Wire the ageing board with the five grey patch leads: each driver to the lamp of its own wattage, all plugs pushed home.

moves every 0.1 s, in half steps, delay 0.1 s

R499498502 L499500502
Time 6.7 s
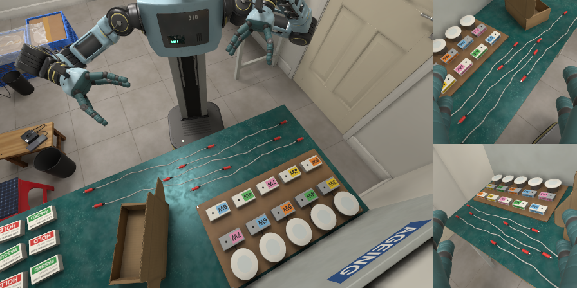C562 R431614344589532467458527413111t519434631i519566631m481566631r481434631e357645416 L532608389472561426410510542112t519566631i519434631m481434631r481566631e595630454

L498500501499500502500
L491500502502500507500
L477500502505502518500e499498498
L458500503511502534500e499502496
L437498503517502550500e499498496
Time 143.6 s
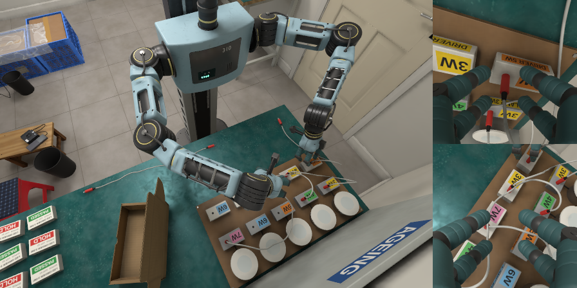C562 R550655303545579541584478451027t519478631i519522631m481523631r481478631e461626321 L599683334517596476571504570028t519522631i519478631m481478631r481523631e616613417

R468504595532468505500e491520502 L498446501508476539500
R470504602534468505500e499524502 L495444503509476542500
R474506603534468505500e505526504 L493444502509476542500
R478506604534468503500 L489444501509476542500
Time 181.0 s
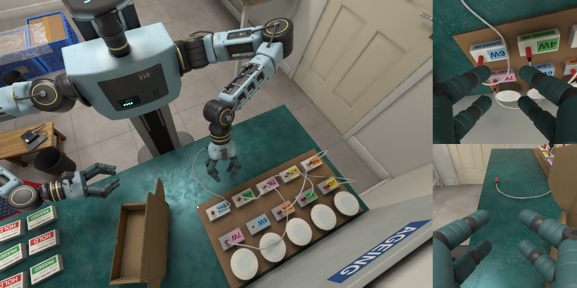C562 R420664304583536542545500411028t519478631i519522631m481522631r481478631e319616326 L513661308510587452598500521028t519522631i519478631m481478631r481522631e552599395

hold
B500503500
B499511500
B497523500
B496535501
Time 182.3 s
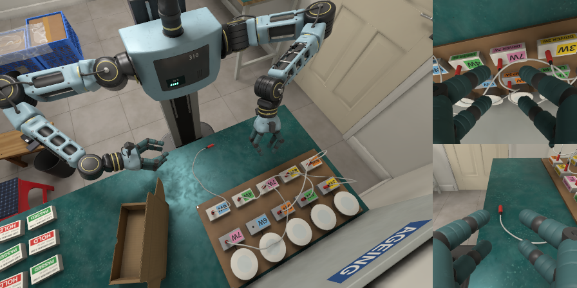C562 R463664332583536542545500411028t519478631i519522631m481522631r481478631e365616355 L557661336510587452598500522028t519522631i519478631m481478631r481522631e597599425

B494552501
L496498501 B495543500
B497532500
B498520501
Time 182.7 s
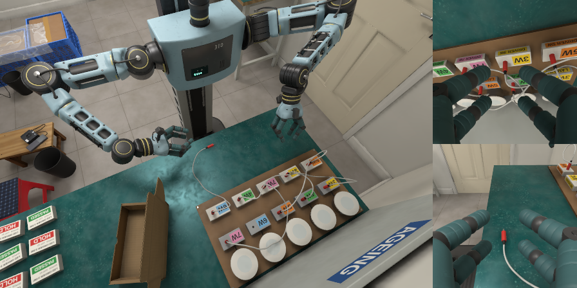C562 R482664344583536543546500411028t519478631i519522631m481522631r481478631e381616365 L575661348510587452598501522028t519522631i519478631m481478631r481522631e613599436

hold
hold
hold
R505508505 B500501500
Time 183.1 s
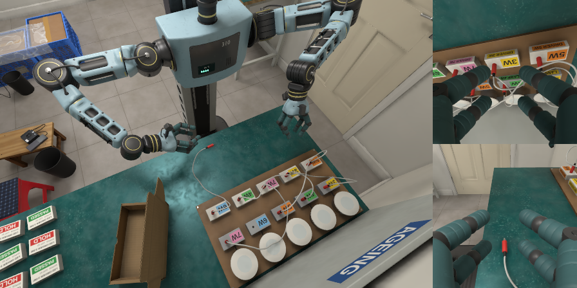C562 R483665345583536543546500411028t519478631i519522631m481522631r481478631e383616366 L577661349511587452598500522028t519522631i519478631m481478631r481522631e615599437

R517516513500498500500
R530536519500496500500
R537554523500494500500
R541572524500494500500
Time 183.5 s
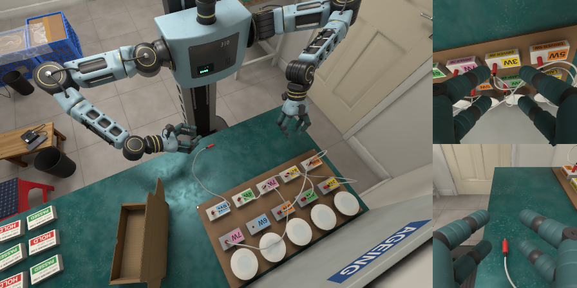C562 R487668347582536544547500412028t519478631i519522631m481522631r481478631e384619362 L578661350511587452598500522028t519522631i519478631m481478631r481522631e615599437

R543580526500494500500
R543586526500494500500
R539588525498492499500t500504500i500496500m500496500r500504500
R533592522498492501500
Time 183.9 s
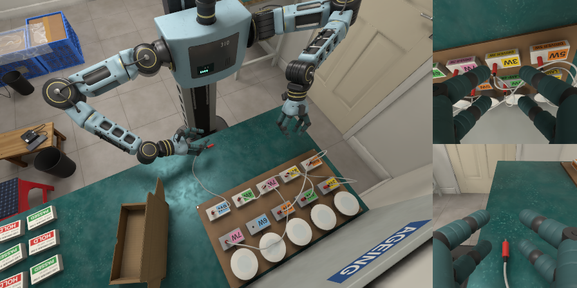C562 R494681351581535547550500414028t519478631i519522631m481522631r481478631e389628355 L577661349511587452598500522028t519522631i519478631m481478631r481522631e615599437

R526588518498494501500t500505500i500495500m500496500r500504500
R517574513499494502500t500505500i500495500m500496500r500504500
R510554509t500505500i500495500m500496500r500504500
R505530505t500505500i500495500m500496500r500504500
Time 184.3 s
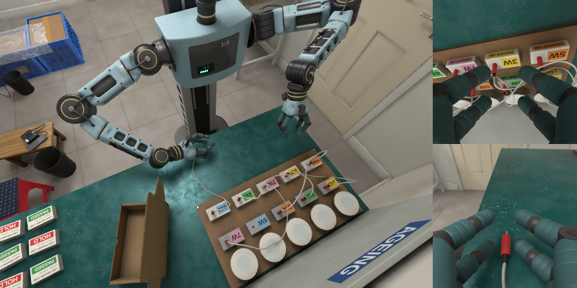C562 R498694353579535550554500416016t519484631i519516631m481517631r481483631e395636350 L577661349511587452598500522028t519522631i519478631m481478631r481522631e615599437

R501514502t500505500i500495500m500496500r500504500
R499506502t500505499i500495500m500496500r500504500
R499504502t500506500i500495500m500496500r500505500
R502496501t500505500i500495500m500495500
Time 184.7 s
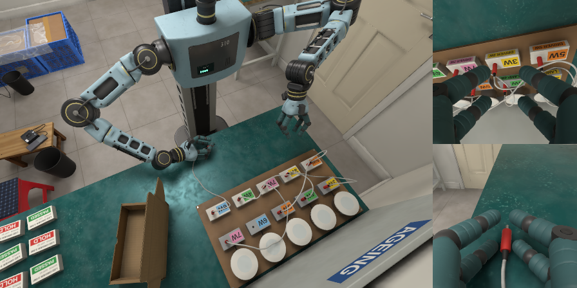C562 R498696353579535551554500416002t519491631i519510631m481516631r481485631e395637350 L577661350511587452598500522028t519522631i519478631m481478631r481522631e615599437

R502486501t500504500i500495500r500506500
R501466502t500503500i500496500m500494499r500506499
R499446502t500497500i500501500m500495500
R499442504m500495499
